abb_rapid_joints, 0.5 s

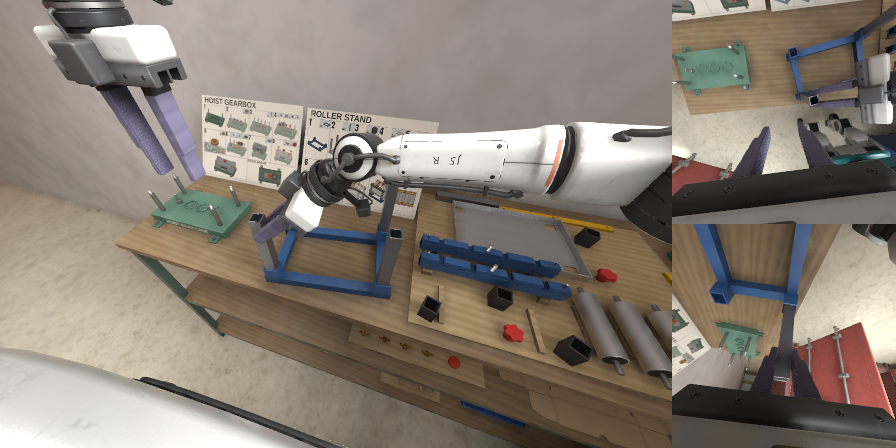R joints 101 0 -104 81 -56 35 150, 411 247 189, -8 71 -70, -99 -11 0, 25. L joints 126 65 -94 104 -67 114 -136, 380 340 339, 0 0 -100, 0 -100 0, 50. Torso joints 394. Base. Head 15 45. Camera 148 22 525, 68 19 -71, 27 -96 0
T_ROB_R: MoveAbsJ [100.7,-0.3,-104.4,81.5,-55.8,35.4,150.0], vmax, fine, tool0;
T_ROB_R: g_MoveTo 24.7;
T_ROB_L: MoveAbsJ [126.5,64.8,-93.6,103.8,-66.6,114.3,-136.4], vmax, fine, tool0;
T_ROB_L: g_MoveTo 50.3;
Set_torso [393.9];
Set_base [0.0,0.0,0.0];
Set_head [15.4,45.3];

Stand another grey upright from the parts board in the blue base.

T_ROB_R: MoveAbsJ [100.6,-0.2,-104.4,81.4,-55.8,35.4,149.9], vmax, fine, tool0;
T_ROB_R: g_MoveTo 49.1;
